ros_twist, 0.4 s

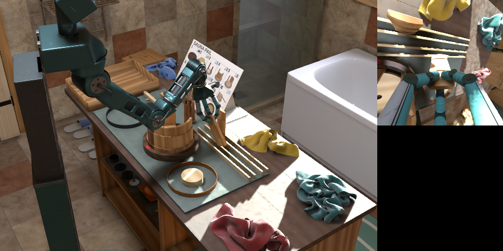R 566 132 1028, 22 -42 -88, -13 -91 40, 10, tips 0 -11 151, 10 6 150, -15 9 152. Base. Camera -20 -1516 2184, 23 79 -56, 96 -29 -1

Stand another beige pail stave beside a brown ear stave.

twist: {linear: {x: -0.066, y: 0.112, z: 0.024}, angular: {x: 0.76, y: 0.26, z: -1.08}}
gripper: {position: 0.000}
thumb: {thumb_x: 0.000, thumb_y: 0.000, thumb_z: 0.000}
index: {index_x: 0.000, index_y: 0.000, index_z: 0.000}
middle: {middle_x: 0.000, middle_y: 0.000, middle_z: -0.003}
cmd_vel: {linear: {x: 0.000, y: 0.000}, angular: {z: 0.000}}
